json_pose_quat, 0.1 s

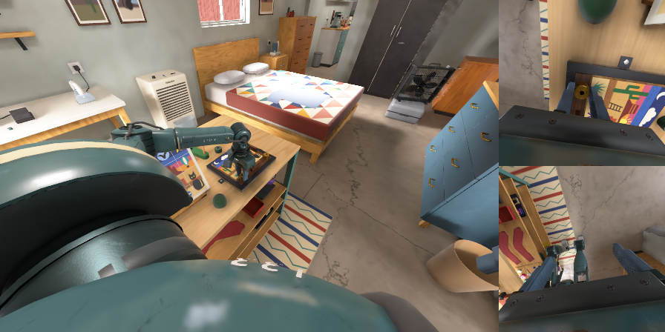R 356 -216 319, 0 0 -100, 0 -100 0, 110. L 447 384 51, 0 -1 -100, 8 100 -1, 27. Base. Head 39 44. Camera 93 52 572, 56 46 -69, 64 -77 0
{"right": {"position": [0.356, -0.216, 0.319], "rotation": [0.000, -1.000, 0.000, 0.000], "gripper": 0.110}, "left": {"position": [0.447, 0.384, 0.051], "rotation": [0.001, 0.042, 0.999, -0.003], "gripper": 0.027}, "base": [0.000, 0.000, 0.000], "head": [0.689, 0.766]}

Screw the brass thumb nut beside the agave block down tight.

{"left": {"rotation": [0.002, -0.010, 1.000, -0.003], "gripper": 0.000}}
